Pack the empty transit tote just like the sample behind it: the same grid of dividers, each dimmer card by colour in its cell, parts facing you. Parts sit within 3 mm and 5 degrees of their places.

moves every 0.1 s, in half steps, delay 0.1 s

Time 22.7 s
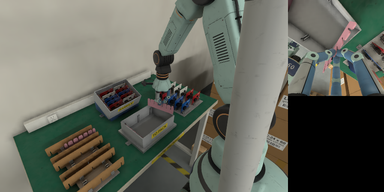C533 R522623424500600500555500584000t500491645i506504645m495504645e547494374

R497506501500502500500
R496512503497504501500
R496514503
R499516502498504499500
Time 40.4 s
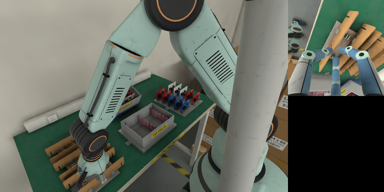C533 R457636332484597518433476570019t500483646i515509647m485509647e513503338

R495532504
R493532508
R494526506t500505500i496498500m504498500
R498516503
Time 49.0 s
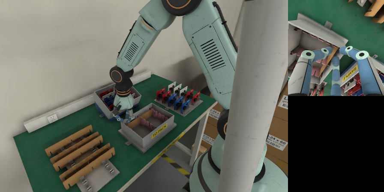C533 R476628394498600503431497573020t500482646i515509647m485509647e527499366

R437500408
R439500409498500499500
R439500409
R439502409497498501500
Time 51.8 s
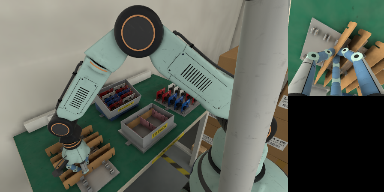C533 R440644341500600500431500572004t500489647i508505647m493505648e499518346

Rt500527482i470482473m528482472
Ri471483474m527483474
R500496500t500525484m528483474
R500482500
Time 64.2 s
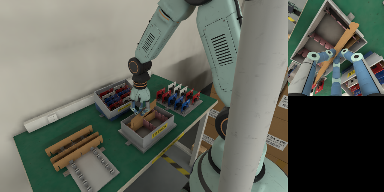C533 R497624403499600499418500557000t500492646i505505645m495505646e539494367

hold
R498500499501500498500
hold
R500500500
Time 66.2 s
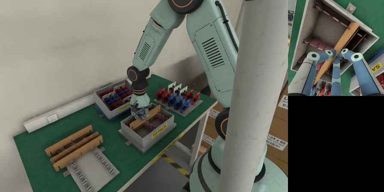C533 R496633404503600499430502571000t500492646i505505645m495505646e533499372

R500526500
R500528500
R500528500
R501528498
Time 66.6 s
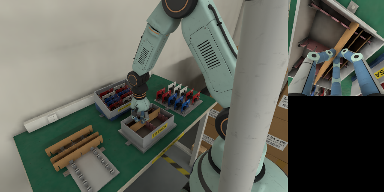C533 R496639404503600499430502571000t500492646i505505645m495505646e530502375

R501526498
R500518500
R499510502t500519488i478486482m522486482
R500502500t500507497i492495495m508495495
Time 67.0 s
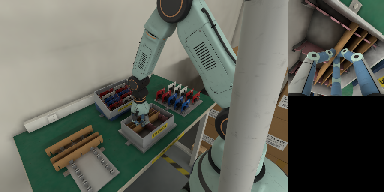C533 R496644404503600499430503571000t500492646i505505645m495505646e527505377

R500496500t500499500i501500500m499500500
Rt500497500i503501500m498501500
Rt500496499i504502499m496502499
Rt500493499i507503500m493503500
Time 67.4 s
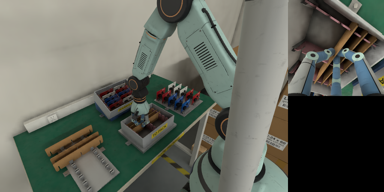C533 R496643404503600499430502571005t500488646i507506646m493506646e527505377

Rt500493500
Rt500496501i505501501m495502501
hold
Rt500501500
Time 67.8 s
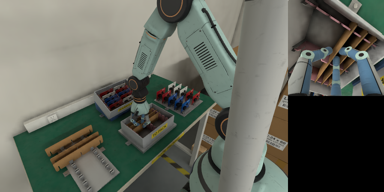C533 R496643404503600499430502571018t500482646i514508646m486509646e527505377

Rt500501500m499500500
R500496500
R500482500
R498464499
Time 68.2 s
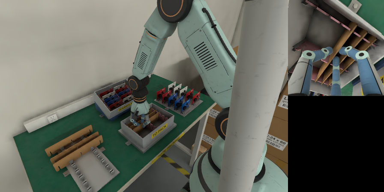C533 R496643404503600499430502571018t500483647i514508646m485509646e527504377

R496442495
R489430491
R464448478
R437476460
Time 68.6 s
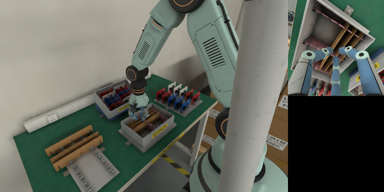C533 R494630403502600500430502571018t500483647i514508646m485509646e533498371

R420492451
R413498447499502502500
R413500447
R414500445
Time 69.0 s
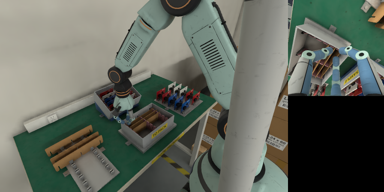C533 R477628392503600500430502572018t500483647i514508646m485509646e527499367

R414502445501500503500
R411502446
R411500446
R413500447
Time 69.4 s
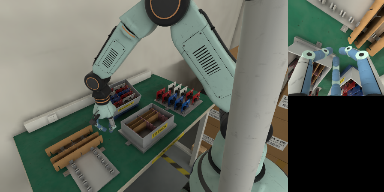C533 R457628380502600500430501572018t500483647i514508646m485509646e517504363

R412500444498502503500
R412500444
R413500447501500503500
R413502447501500503500
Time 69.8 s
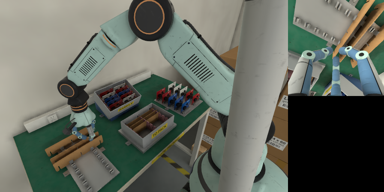C533 R438628368501600500431501572018t500483647i514508646m485509646e507512358

R420504451
R429510456
R455524470
R480534487
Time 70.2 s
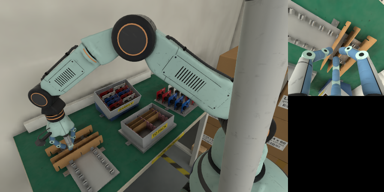C533 R421630358501600500431500572018t500483647i514508646m485509646e496522352

R495522497
R500508500
hold
hold
R503500502504500505500
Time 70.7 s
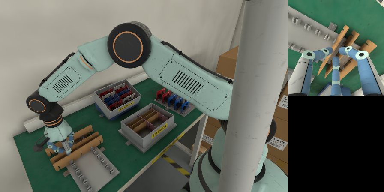C533 R420634357500600500431500572018t500483647i514508646m485509646e494526352

R506500501509500509500
R512500502513500514500
R517500503517500519500
R519500504519500520500
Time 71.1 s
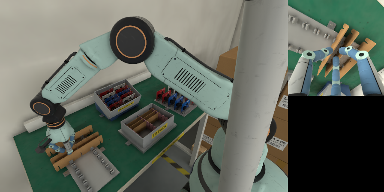C533 R421634357494600506431491572018t500483647i514508646m485509646e496522351

R517500503519500520500
R513500501515500515500
R509500500510500510500
hold
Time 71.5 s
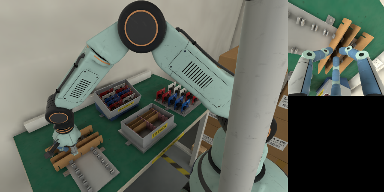C533 R424634358481596519434473570018t500483647i514508646m485509646e501515348

hold
hold
R497502501495500493500
R494504503489500487500
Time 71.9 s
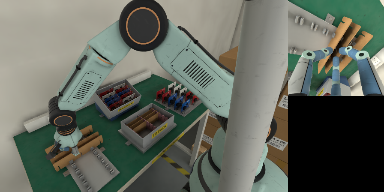C533 R425634358478595521435470569018t500483647i514508646m485509646e502515348

R489506508481500480500
R486508508477500476500
R488508505478498478500
R491510504482498483500
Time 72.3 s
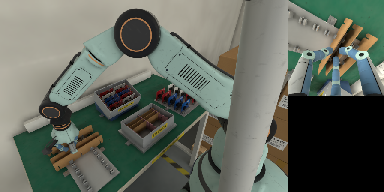C533 R423635359492599509432488572018t500483647i514508646m485509646e497521351

R495522502489500491500
R497534501
R500536500500500500500
R500530500t500505500i497498500m504498500
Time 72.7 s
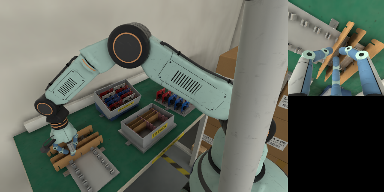C533 R422640359500600500431500572018t500483647i514508646m485509646e493528353

R500518500
R500506500t500505500i496498500m504497500
R500502500t500505500i496498500m504497500
Rt500505500i496498500m504497500
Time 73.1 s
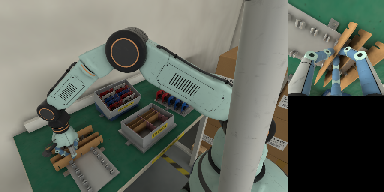C533 R422644359500600500431500572010t500488647i512507646m488507647e492530354

Rt500500499i496498500m505497500
Rt500499500i501500500m505497500
Rm506496499
Rt500511495i488493493m512493492
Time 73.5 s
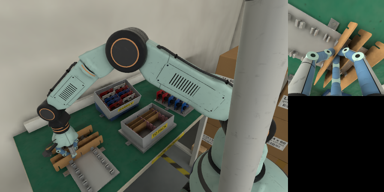C533 R422644359500600500431500572005t500488647i509506647m492505648e492530354

Rt500521488i476486483m522486481
Rt500527482i470482474m529482472
R500496500m528483473
R500482500
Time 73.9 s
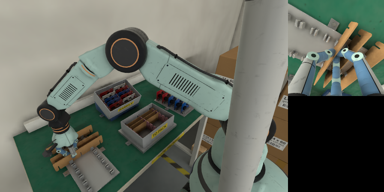C533 R422644359500600500431500572000t500491646i506504645m496504646e492530354

R500462500
R500436500m527483474
R503416502
R514408508
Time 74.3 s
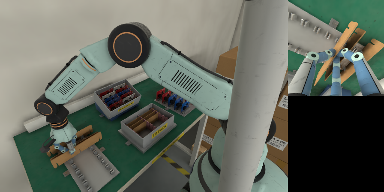C533 R422636359499600500431500572000t500491646i506504645m496504646e494526353

R532418516501498498500
R560444529499496497500
R581472540498494499500
R591492546500494500500
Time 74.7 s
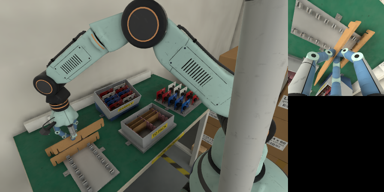C533 R429619363500600500429500571000t500491646i506504645m496504646e504513354

R596498546501494498500
R594500545499492497500
R593500547499492497500
R595500548501494498500
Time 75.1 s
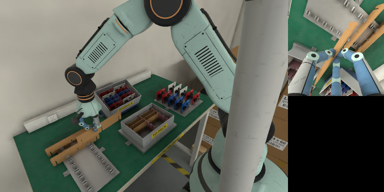C533 R450618373499600499426500567000t500491646i506504645m496504646e517503358

R594500545501494498500
R594500545501494498500
R594500545501494498500
R592500544501494498500
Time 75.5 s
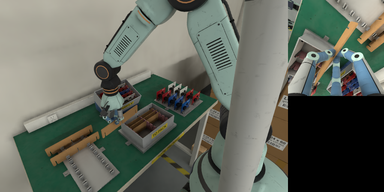C533 R471618383499600500423500563000t500491646i506504645m496504646e530496361

R594502545499492497500
R591512546499492497500
R588522544501494498500
R567526533501496498500
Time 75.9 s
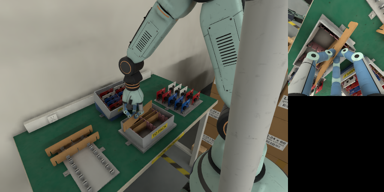C533 R491619393499600499419500559000t500491646i506504645m496504646e540492362

R545524523
R521514512
hold
hold
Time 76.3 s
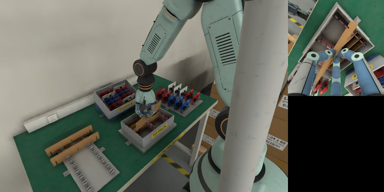C533 R502624398500600499418500557000t500491646i506504645m496504646e542492365

hold
R501508503501500498500
R501518503499500497500
R499520502
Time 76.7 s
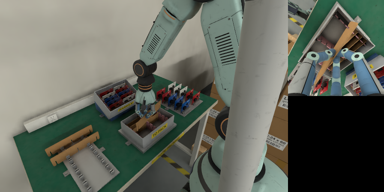C533 R502625399500600500418501557000t500491646i506504645m496504646e541492365

R499516502
R498512503500512500500
R495512504500524500500
R494510506500526500500
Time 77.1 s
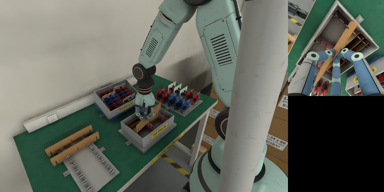C533 R502628399501600499420502560000t500491646i506504645m496504646e538494367

R495510504500522500500
R498512503500514500500
R499514502
R500516500
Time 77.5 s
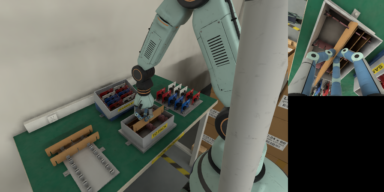C533 R501631400501600499431502572000t500491646i506504645m496504646e536496369

R501518498
R500522500
R500526500
R500528500
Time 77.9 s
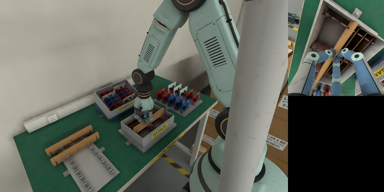C533 R501635400501600499431502572000t500491646i506504645m496504646e534498372

R500530500
R500528500
R500526500
R500518500
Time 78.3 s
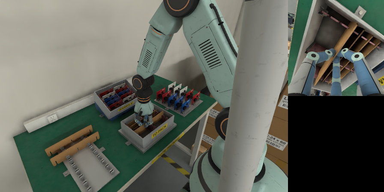C533 R501641400501600499431502572000t500491646i506504645m496504646e530501375

R500510500t500519489i478487483m522486482
R500502500t500507497i492495495m508495495
R500496500t500499500i501500500m499500500
Rt500497500i503501500m498501500
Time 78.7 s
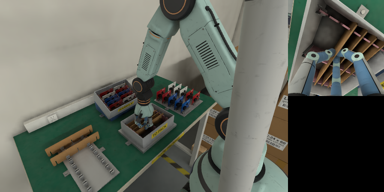C533 R501644400501600499431502572000t500490646i506504645m495504646e529503376

Rt500496499i504502499m496502499
Rt500493499i506503500m492504500
Rt500494500i506503502m492504501
Rt500498501m494502501
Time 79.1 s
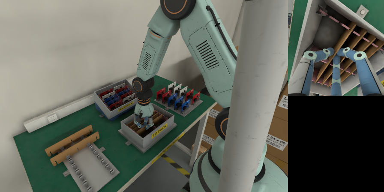C533 R501643400501600499431502572009t500485646i510506645m491506646e529503376

hold
Rt500501500
hold
R500496500
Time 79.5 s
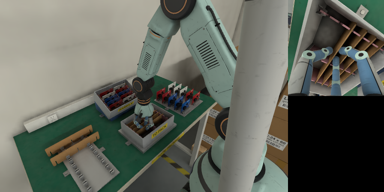C533 R501643400501600499431502572018t500483647i514508647m485508647e529503376

R500482500
R498464499
R496442495
R486430492
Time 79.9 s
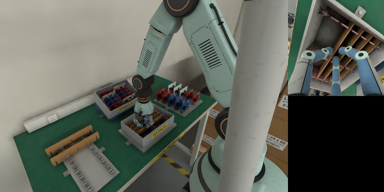C533 R501639400501600499431502572018t500483646i514508647m485508647e531500374

R460448482
R430476473500500500500
R412492465
R405498461
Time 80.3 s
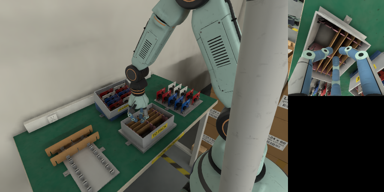C533 R492628396501600499431501572018t500483646i514508647m485508647e534496367

R404502458
R405502461501500503500
R405500461
R402500459
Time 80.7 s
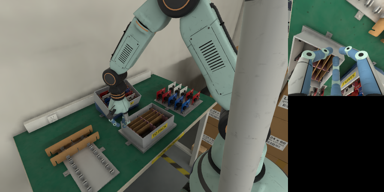C533 R471628388501600500431501572018t500483646i514508647m485508647e524501365

R403502460
R405502461
R406500459
R408500460501500503500
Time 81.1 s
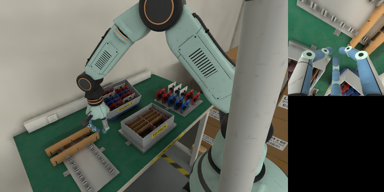C533 R450628379501600500431501572018t500483646i514508647m485508647e512508362

R405500461
R405502461
R411506462
R422510468
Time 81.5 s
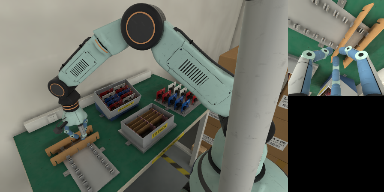C533 R429628370501600500431500572018t500483646i514508647m485508647e500519358

R450522479
R476532489
R492522498
hold
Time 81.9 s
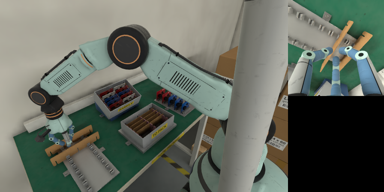C533 R417633365501600500431500572018t500483646i514508647m485508647e493529355

R502500501502500501500
hold
hold
R496514503
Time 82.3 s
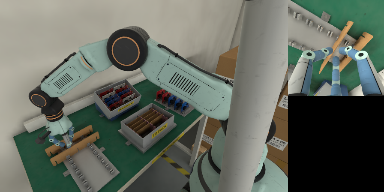C533 R417634365500600501431500572018t500483646i514508647m485508647e492529355

R494530503497500501500
R496536503
R499532502
R500526500
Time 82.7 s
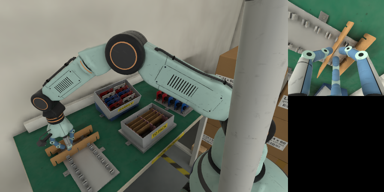C533 R416639365500600500431500572018t500483646i514508647m485508647e491533356

R500524500t500505500i495497500m504498500
R500514500
R500506500t500505500i495497500m504498500
Rt500505500i495497500m505497500
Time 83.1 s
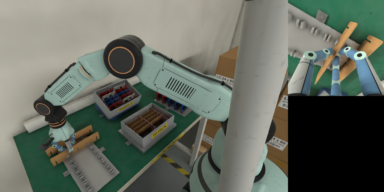C533 R416644365500600500431500572011t500486647i511507647m487507647e489535356

Rt500505500i495497500
Rt500499500i499499499m505497500
Rm506497499
Rt500506497i492495496m506496496
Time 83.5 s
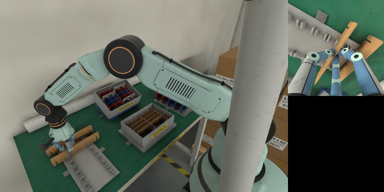C533 R416644365500600500431500572005t500489647i508505648m491506648e489535356

Rt500517491i480488487m517490487
Rt500526485i471483476m526484476
Rt500527483i469481472m529482473
R500498500
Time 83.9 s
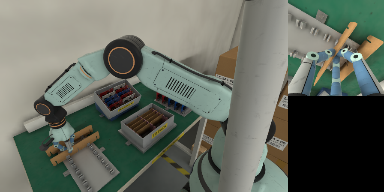C533 R416644365500600500431500572000t500491646i505504646m494504646e489535356

R500482500m528483474
R500460500
R500432500
R504412500
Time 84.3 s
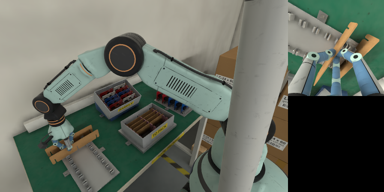C533 R416640365500600500431500572000t500491646i505504646m495504646e490533356

R521408507500498500500
R542418514
R571450524501496498500
R594480529501494498500
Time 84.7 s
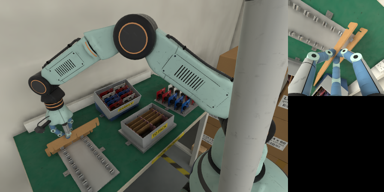C533 R421621367499600500430500571000t500491646i505504646m495504646e499520356

R602494534498494499500
R605498533498494499500
R603500532501492498500
R605500533501492498500
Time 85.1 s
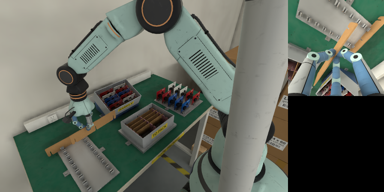C533 R442618374499600499427500568000t500491646i505504646m495504646e513506359

R602500534499494497500
R602500534499494497500
R605500533499494497500
R603500532501494498500
